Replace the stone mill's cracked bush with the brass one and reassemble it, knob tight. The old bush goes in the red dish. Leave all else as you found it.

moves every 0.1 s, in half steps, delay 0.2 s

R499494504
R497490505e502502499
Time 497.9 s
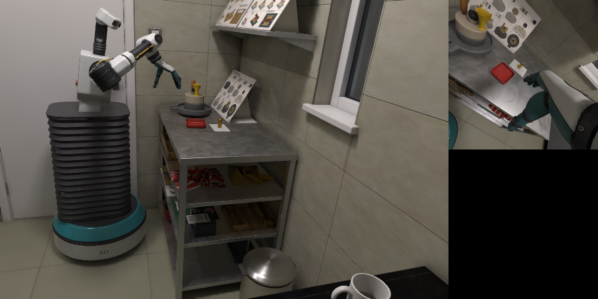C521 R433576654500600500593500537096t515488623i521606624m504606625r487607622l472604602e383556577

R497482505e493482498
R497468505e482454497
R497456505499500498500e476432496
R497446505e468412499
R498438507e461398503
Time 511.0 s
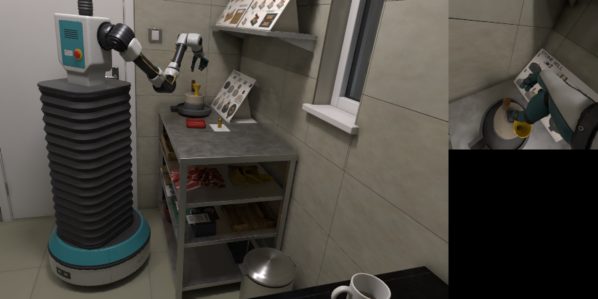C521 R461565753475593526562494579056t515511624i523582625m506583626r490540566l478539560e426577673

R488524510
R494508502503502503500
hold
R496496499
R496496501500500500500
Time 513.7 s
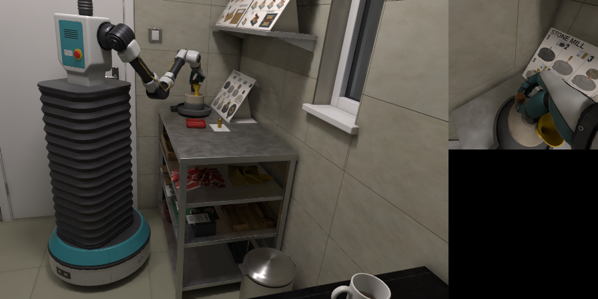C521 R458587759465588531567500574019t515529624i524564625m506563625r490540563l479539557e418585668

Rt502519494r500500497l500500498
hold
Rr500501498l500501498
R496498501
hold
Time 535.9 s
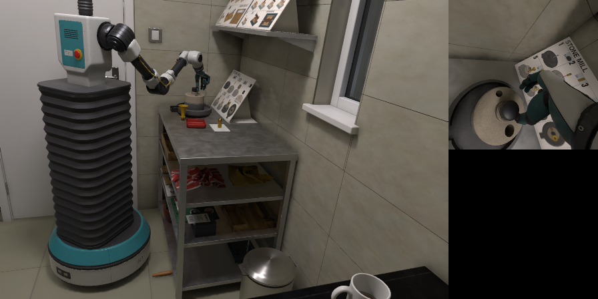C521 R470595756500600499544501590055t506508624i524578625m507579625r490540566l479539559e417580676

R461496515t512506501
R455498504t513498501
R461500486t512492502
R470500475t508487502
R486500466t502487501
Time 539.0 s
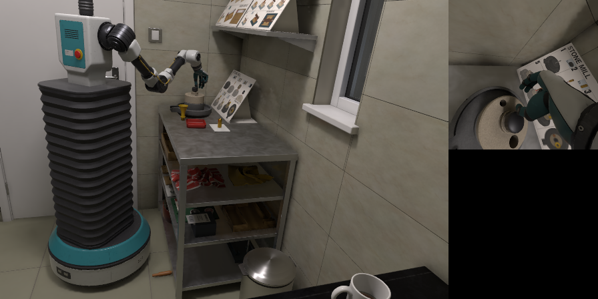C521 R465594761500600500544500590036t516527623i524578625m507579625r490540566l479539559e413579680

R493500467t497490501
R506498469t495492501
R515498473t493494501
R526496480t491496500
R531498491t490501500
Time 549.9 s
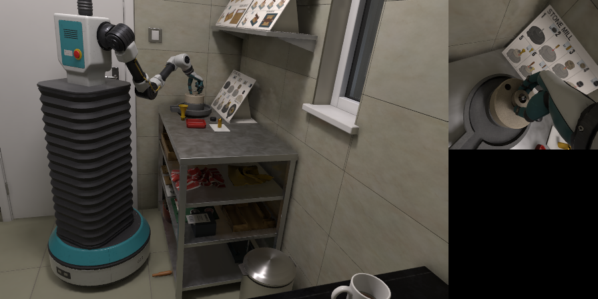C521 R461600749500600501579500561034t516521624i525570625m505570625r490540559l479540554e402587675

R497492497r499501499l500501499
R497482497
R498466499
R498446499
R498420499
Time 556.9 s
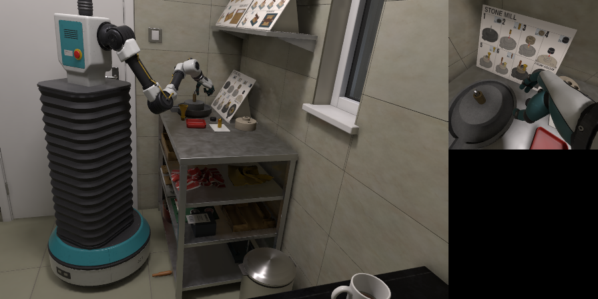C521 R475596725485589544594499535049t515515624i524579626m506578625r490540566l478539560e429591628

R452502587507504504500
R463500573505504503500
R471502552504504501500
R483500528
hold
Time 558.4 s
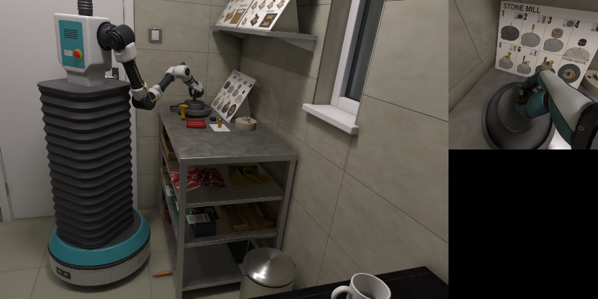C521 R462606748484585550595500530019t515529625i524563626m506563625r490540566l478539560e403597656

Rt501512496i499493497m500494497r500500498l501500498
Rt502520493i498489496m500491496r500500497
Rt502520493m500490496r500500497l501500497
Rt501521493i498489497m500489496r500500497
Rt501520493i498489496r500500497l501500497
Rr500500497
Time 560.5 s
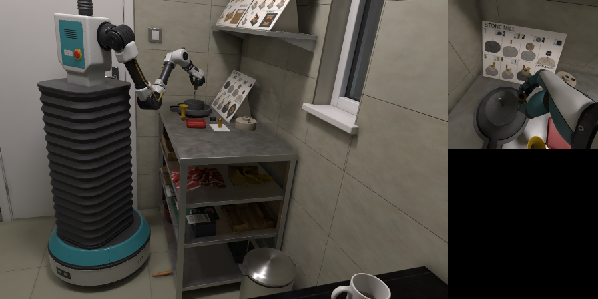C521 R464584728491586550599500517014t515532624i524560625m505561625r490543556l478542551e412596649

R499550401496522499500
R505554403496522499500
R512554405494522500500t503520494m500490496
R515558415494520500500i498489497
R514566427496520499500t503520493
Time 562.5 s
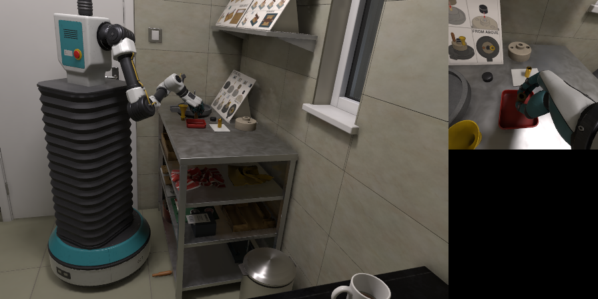C521 R470615685509590543598500479014t516531624i524560625m506560625r490543556l478542551e414592597

R497510503
R497524503
R497536503
R495538505
R497534503
R497526503
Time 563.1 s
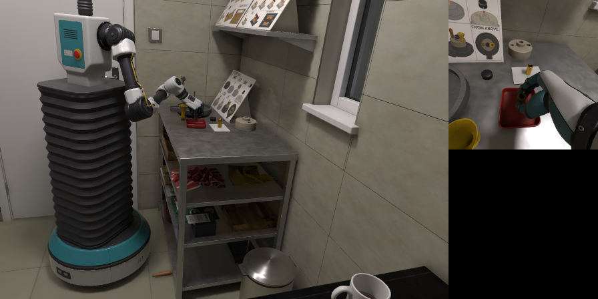C521 R470620686509590543598501479014t516531624i524560625m506560625r490543556l478542551e411594597

R498512501
hold
R498502501500500500500
hold
hold
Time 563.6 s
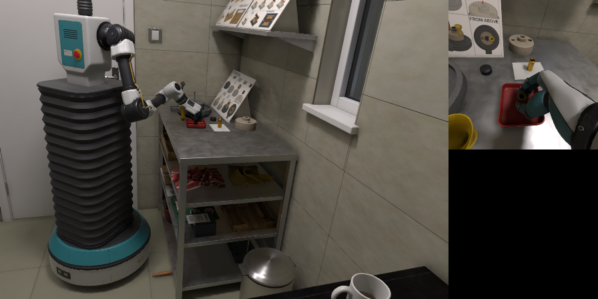C521 R470625686509590543598500479014t516531624i524560625m506560624r490543556l478542551e407595598

R499500502t501510497i499495498m500495498
R501498502t499500500i500499500m500499500
Rt500498500i500502500m500502500
R499492502t500497500i500504500m500504500
R499476502t500491500i500513500m500512500r500499502l500499501
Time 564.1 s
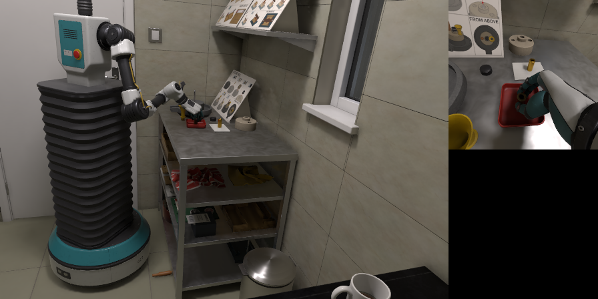C521 R470625686509590543598500479016t516529624i524560625m506561625r490543556l478542551e407595598

R499456502t500485500i500516500m500516500r500500504l501498505
R502446501498498499500t500489500r500499504l500499504
R511446501492496500500m500506500l501498504
R536448496484494502500t499499500m500502501r500497504l501499504
R562452493476492505500r500498504l501500504
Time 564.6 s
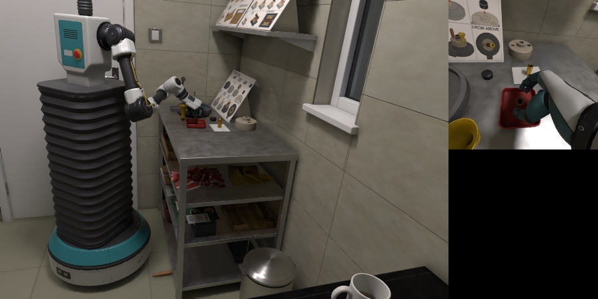C521 R471617686509590542598500479047t516515624i524577625m506578624r490542560l478540555e411594598

R591462492468488505500r500499504
R606476492462486507500
R610494491462486505500l500500501
R602510492466488504500r500500501
R575526493471490502500
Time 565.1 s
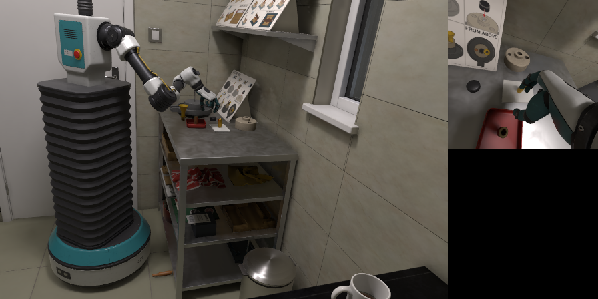C521 R490609683502598519599500489048t515515624i524578625m506579625r490540565l479539559e437579600

R546534495478492502500
R518526497488494501500
R504510499496498499500
hold
hold
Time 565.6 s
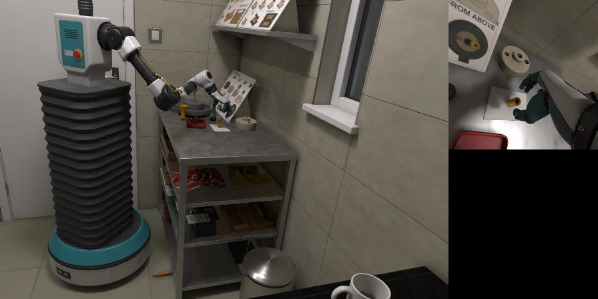C521 R505615681499600500600501496048t515515624i524578625m506579625r490540566l479539560e440581612

hold
hold
R496514501t500506500i499494500m500494500
R494528500t500512500i499488500m500488500
R493536498t500511500i500489500m500488500
R496528499t500510500i500489500m500488499
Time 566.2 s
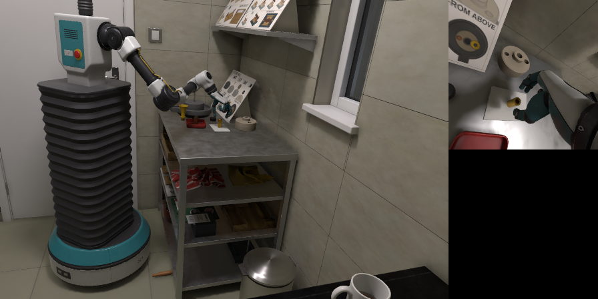C521 R505616681500600500600500496046t515516624i524576625m506577626r490540566l479539560e439582613

R496518501t500509500i500496500m500494499
Rt500503500i500496500m500496500
Rt500503500i500497500m500501500
Rt501505498i499497499m500497499r500500499l500500499
Rt502514495i499494498m500493497r500500497l500500497
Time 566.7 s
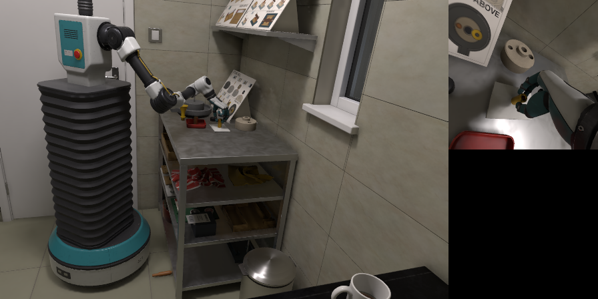C521 R504623681500600500600500496017t515530624i524562625m506562625r490540566l479539560e436585613

Ri499494498m500492497l501500497
R498496501r500500497
Rt501513496i499492497r500500497l501501498
Rl501501498
Ri499493498r500500497l500500498
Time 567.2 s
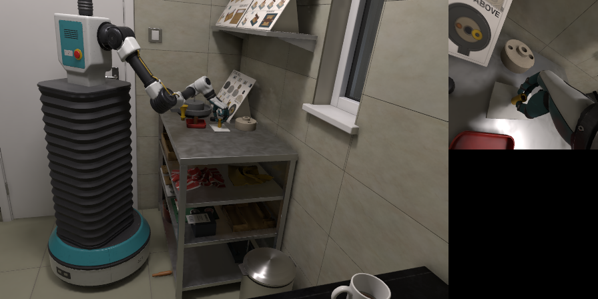C521 R504623681500600500600500496014t516533623i524562625m506561625r490540562l479539557e436585613

Rl500500498
R498494499t500513496r500501497l500500498
hold
Rr500501498l500501498
hold
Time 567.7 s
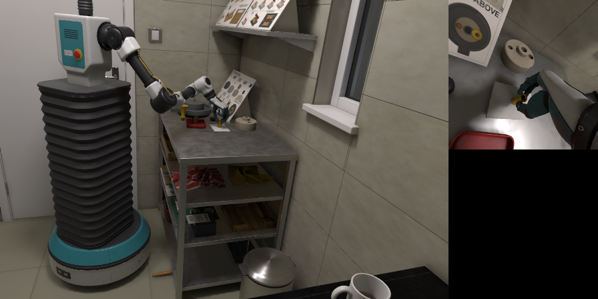C521 R504623681500600500600500496014t515532623i524561625m506561625r490540558l479540553e436585613

hold
R499478502500498500500m500493497r499501499l500501499
R495458505500494500500
R487434518500488500500
R472424533500484500500t501514496i498493498m499492497r500502499
R459424553500480500500t501516495i498492497m499491496
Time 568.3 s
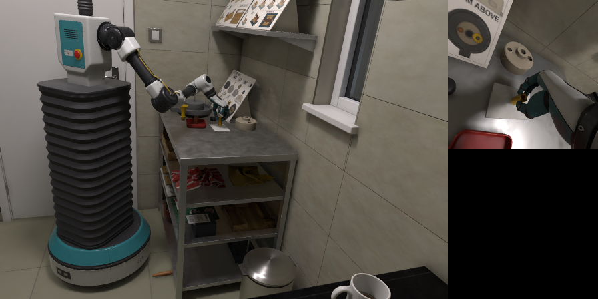C521 R504619681500600500600500498014t515532623i524561625m507561625r490542556l478542551e438583612

R447434569500476500500t502518494i498491497m499490496r500501500
R440444580500476500500t502519493i499490496
R439450584500476500500i499490497
R439452584500476500500
R439452584500476500500
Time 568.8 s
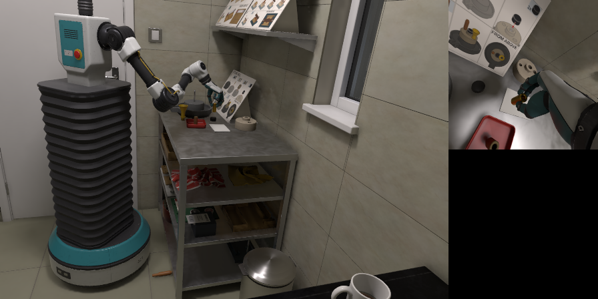C521 R493603694500600501599500515013t515532624i524561625m506561625r490543556l478542551e436586624

R439452586500476500500
R441452585500476500500
R446452586500476500500
R446450588500476500500
R449454590500476500500
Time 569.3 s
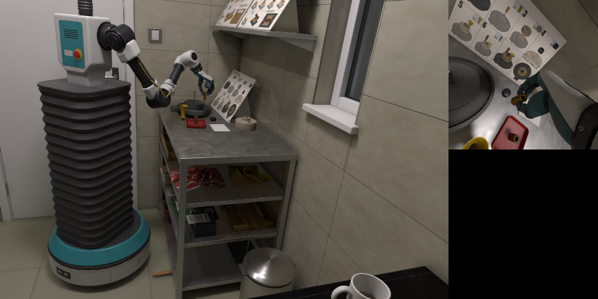C521 R478592715500600500594500535013t515533623i524561625m506561625r490543556l478542551e422591652

R451462591500478500500
R456476592502478499500
R463488588502480499500t501518494
R474502568500482500500
R483508549500488500500
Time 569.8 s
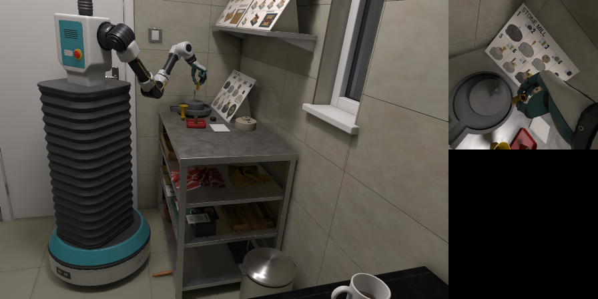C521 R466582738500600500584500554013t515533623i524561625m506561625r490543556l478542551e409584676

R490508524502494499500
Rt501517494i498491497
hold
hold
hold
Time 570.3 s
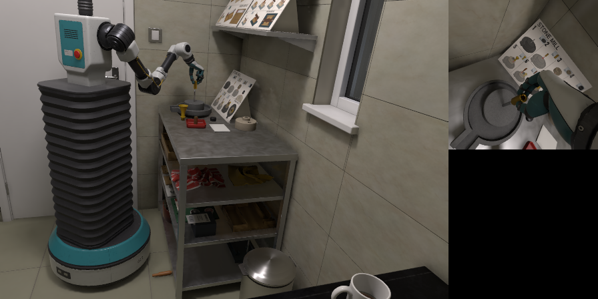C521 R462584749500600500579500561013t515532624i524560625m506561625r490543556l478542551e405581681

hold
hold
hold
R497496497
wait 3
R496504501
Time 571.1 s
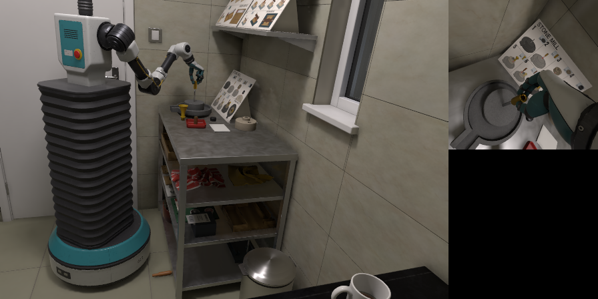C521 R462584749500600501579500561013t515532624i524561625m505561625r490543556l478542551e405581681

R494514502
R494524500
R496530499
R498542499
R498552499
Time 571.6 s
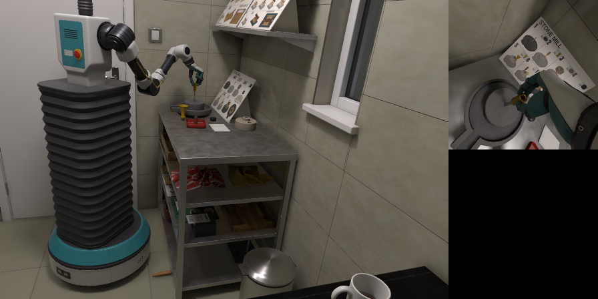C521 R461588749500600500579500561013t515532624i524561625m505561625r490543556l478542551e404583680

R497560497
R498554499500500500500
R498544499t500516495
R498530499
R496514499
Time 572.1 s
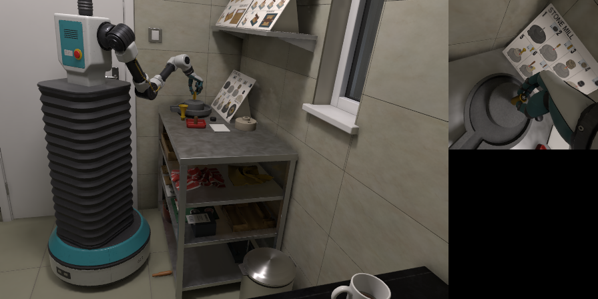C521 R461602749499600500579500561013t515532624i524561625m505561625r490543556l478542551e402587675

hold
hold
Ri498492497m500492496
hold
Rt501508498i499496499m500496499
R498496499t501500500i501500500m500500501
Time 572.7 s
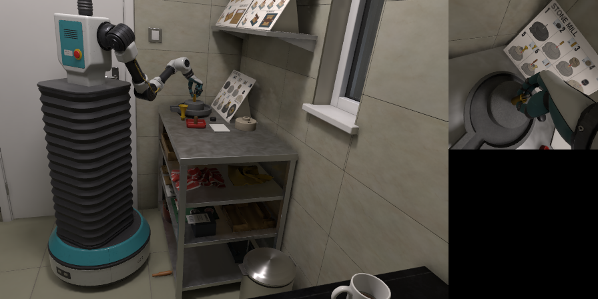C521 R461605749500600500579500561015t514531624i524561625m506561625r490543556l478542551e401588673

Rt500498500i501502500m500502500
R498494499t500496500i500504500m500504500
R498482499t500490500i500511500m500511500r500499502l500499501
R498464499t500479500i500522500m500522500r500497503l500500503
R499452498i500519500r500499505l500499503
R504452493t501489500m501511500r500499503l501498506
R517462480r500500502
R538476464r500500502l500500503
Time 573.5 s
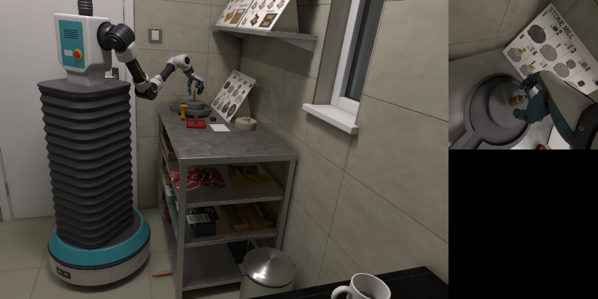C521 R461600749500600500579500561055t514512624i524581625m506582625r490541559l478541553e402587675

R559488446r500500502l500500502
R576496430r500500502
R582498422r500500502
R583500420r500500502l501500501
R582500422r500500502
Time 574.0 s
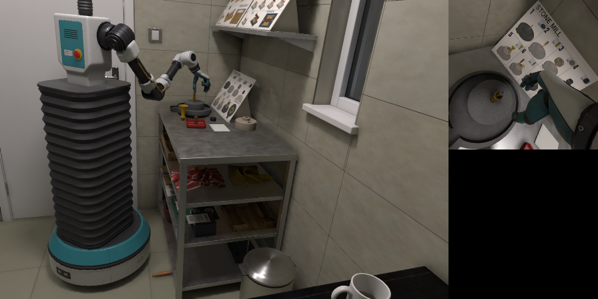C521 R473595739500600500579500561061t515508624i524585625m507585625r490541563l478539559e414587668

R579502421
R578504417
R575506412
R570506409
R563510407
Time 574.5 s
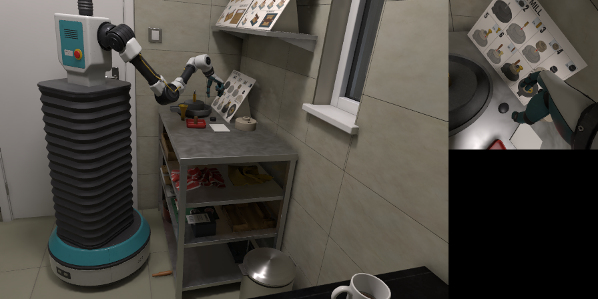C521 R495597720499600500579500561061t515508624i524585625m507585625r490541565l479539560e436584645

R568514412
R578518425
R591522447
R601524469
R603528483
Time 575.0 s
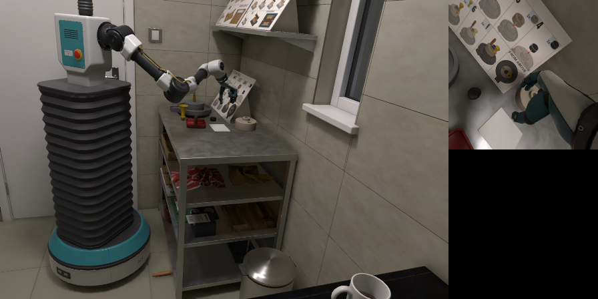C521 R514601698499600500579500561061t515508624i524585625m507585625r490541565l479539560e450571619

R596534493
R576540497
R548544499
R523538500
R506520500
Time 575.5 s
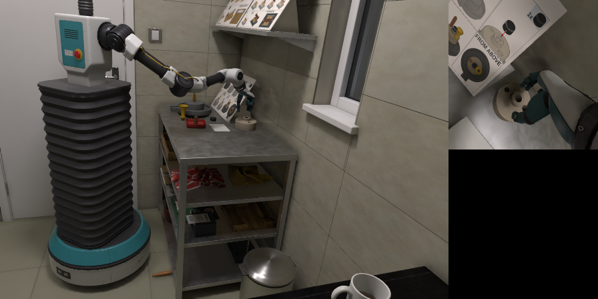C521 R539609694498600501579501561061t515508624i524585625m507585625r490541565l479539560e453567634

hold
hold
hold
hold
hold
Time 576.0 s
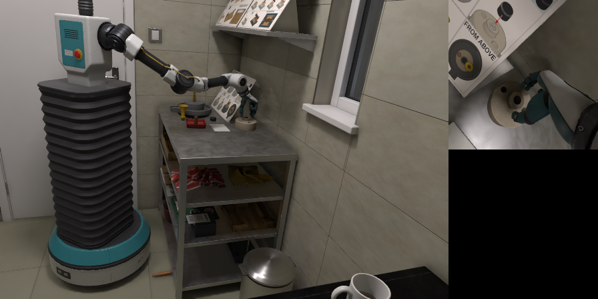C521 R542615694499600500579500561061t515508624i524585625m507585625r490541565l479539560e453566640

R496510499t500505500i500495500m500495500
R494522500
R494528500t500505500i500495500m500495500
R494522500t500504500i500495500m500495500
Rt500504500i500495500m500495500
R495502497t500504500i500495500m500495500
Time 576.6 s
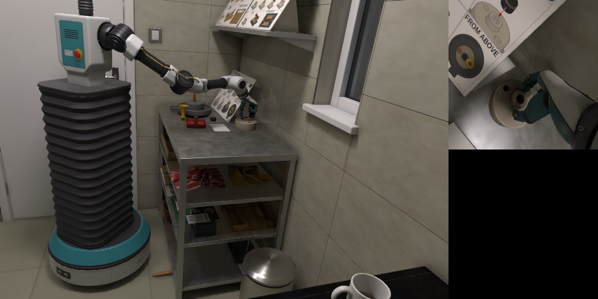C521 R542619694499600500579500561052t515513624i524580625m506580625r490541565l479539560e452567641

Rt500504500i500495500m500495500
Rt500504500i500495500m500495500
Rt499505500i500496500m500495500
Ri500501500m499500500
Rt500506500m500501500
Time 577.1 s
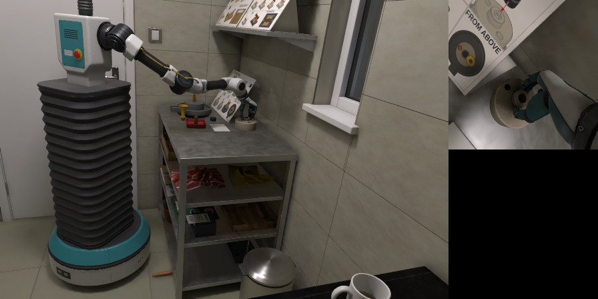C521 R542620694500600500579500561042t516516625i524573625m506573625r490541565l479539560e452567641

hold
Rt500506500
Rt500507500
hold
Rt500511498i499496499m500496499l500500499
Rt502528492i498487497m499487496r500500498l500500498
Rt504542482i498479494m499479492r500500497l500500497
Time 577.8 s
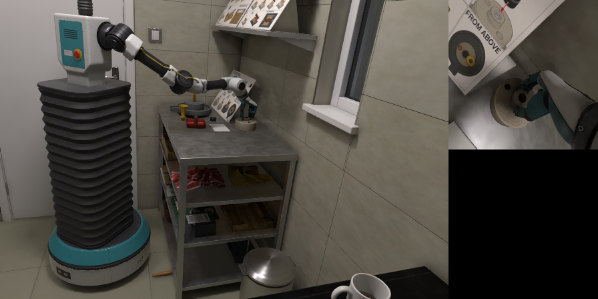C521 R542620694499600500579500561038t515521625i524573625m506574625r490541565l479539559e452567641

Rt505545479i497477493m499478491r500500497l501500497
Rt505545479i497477493m499477491r500500497
Rt504545480r500500497l501501498
Rl500500498
Rr500500497l500500498
R498496499
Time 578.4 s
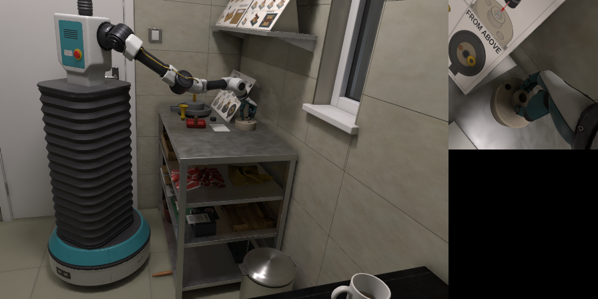C521 R542620694499600500579500561034t516523624i524572625m505572625r490541560l479540555e452567641

R498488499r500501497l500501498
R498474499
R495458497t503541482i498479494m501480492l500501498
R487442491t504544480i498477493m501478491r500501499
R471430479l500501499
R451424473m499477491r499501499
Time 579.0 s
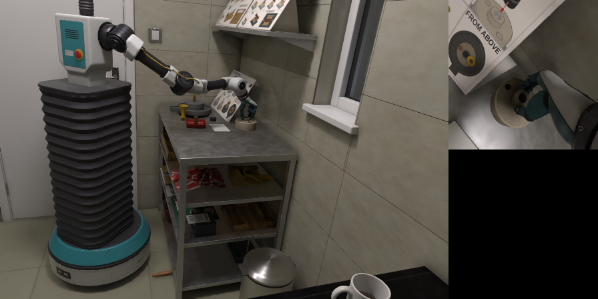C521 R542619694498600500579501561034t515523624i524572625m505572625r490541557l478541552e452568639

R438430474r499501499
R430434489
R424436505
R421430521
R421426531
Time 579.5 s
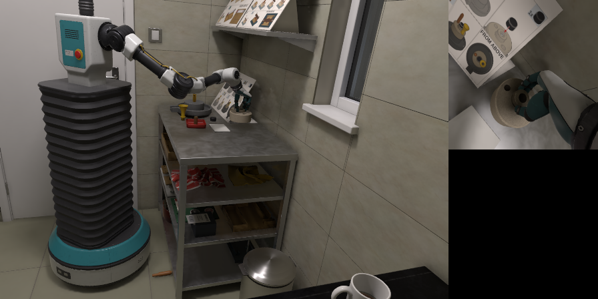C521 R531606688500600500579500561034t514523624i525571625m506573625r490543556l478542551e454566617

R424428539
R426432546500502500500t507545480m499477490
R428438552
R427444558
R429448564
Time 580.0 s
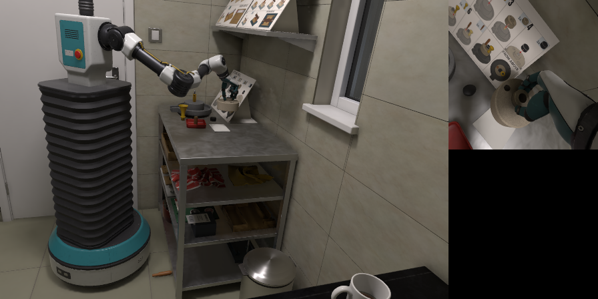C521 R512592696500600500579500561034t514523624i525571625m506573625r490543556l478542551e454563611

R430450568
R431454572
R433456571
R434462573
R434462575
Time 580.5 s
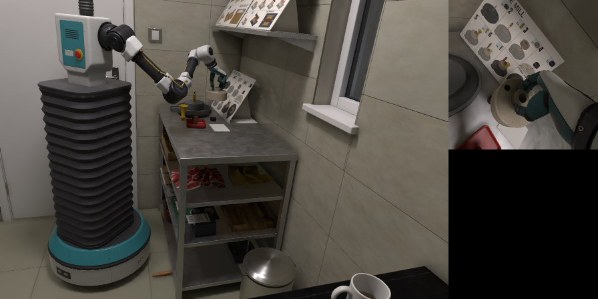C521 R494583711500600500580500560034t514523624i525571625m506573625r490543556l478542551e444579637

R434464575502502499500
R434466575
R434470575
R434472575500500500500
R439476570t507545480i496477493
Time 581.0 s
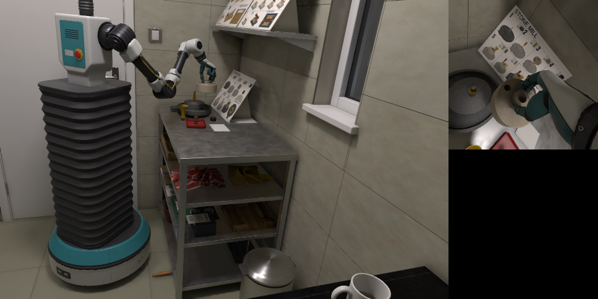C521 R478577730499600501580500559034t514523624i525571625m506573625r490543556l478542551e425582667

R443484564
R454494551
R468506534
R482506516
R491500505
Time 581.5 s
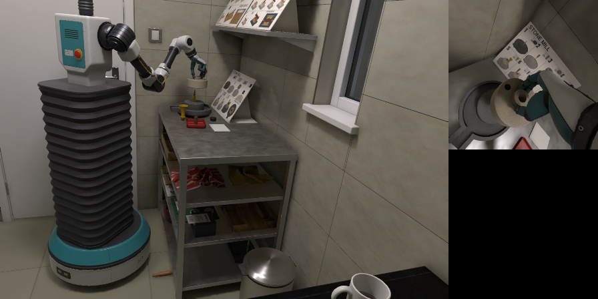C521 R464575747499600500580501559034t516523625i524572625m506573625r490543556l478542551e408578683

hold
hold
hold
hold
hold
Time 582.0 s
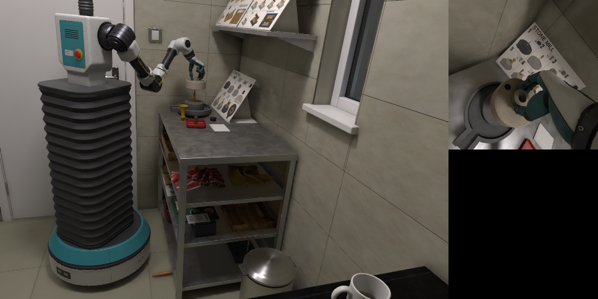C521 R462578749499600500580501559034t516523625i524572625m506573625r490543556l478542551e406578684

R496486499
hold
Rt504544480
R495486497
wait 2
R495496497502500501500
